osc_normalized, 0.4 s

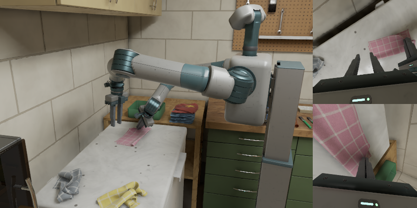R 674 -96 30, 55 -39 -74, 60 -43 67, 2. L 690 138 141, 7 0 -100, -17 -98 -2, 39. Base. Camera -35 1243 665, 38 -87 -30, -91 -40 1

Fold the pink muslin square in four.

[0.016, -0.010, -0.017, 0.096, 0.137, -0.003, 0.74, 0.000, 0.000, 0.000, 0.000, 0.000, 0.000, 0.39, 0.000, 0.000, 0.000]
